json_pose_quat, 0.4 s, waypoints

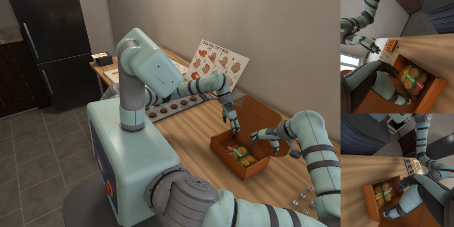R 467 -134 193, 28 4 -96, -37 93 -7, 60, tips 13 3 105, 17 76 106, 3 76 105. L 485 55 148, 21 1 -98, 15 99 4, 61, tips 12 -3 105, 18 -76 105, 3 -76 105. Base. Camera -97 -424 757, 40 69 -61, 86 -50 0
{"right": {"position": [0.467, -0.134, 0.193], "rotation": [0.143, -0.193, 0.971, -0.006], "gripper": 0.060, "thumb": [0.013, 0.003, 0.105], "index": [0.017, 0.076, 0.106], "middle": [0.003, 0.076, 0.105]}, "left": {"position": [0.485, 0.055, 0.148], "rotation": [0.105, 0.078, 0.991, 0.011], "gripper": 0.061, "thumb": [0.012, -0.003, 0.105], "index": [0.018, -0.076, 0.105], "middle": [0.003, -0.076, 0.105]}, "base": [0.000, 0.000, 0.000]}

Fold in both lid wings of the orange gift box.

{"right": {"position": [0.494, -0.138, 0.203], "rotation": [0.168, -0.230, 0.958, -0.043], "index": [0.017, 0.075, 0.106]}, "left": {"position": [0.494, 0.101, 0.188], "rotation": [0.152, 0.202, 0.967, 0.033], "index": [0.018, -0.077, 0.105]}}
